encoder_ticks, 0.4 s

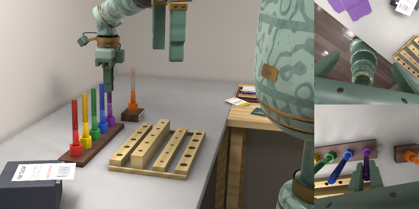R joints 69 -2 101 79 85 89 93, 386 -527 935, 0 0 -100, -36 -93 1, 13. L joints 83 23 -82 115 125 -120 133, 350 50 1139, 0 0 -100, 0 -100 0, 110. Torso joints 474. Base. Camera 506 709 1238, -20 -94 -28, -98 21 2
2835,2022,3196,2947,3013,3059,3109,13,2998,2308,1110,3362,3476,682,3559,110,474,0,0,2048

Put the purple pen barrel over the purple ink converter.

2819,2025,3183,2938,3022,3073,3683,9,2998,2306,1110,3360,3476,682,3558,110,475,0,0,2048
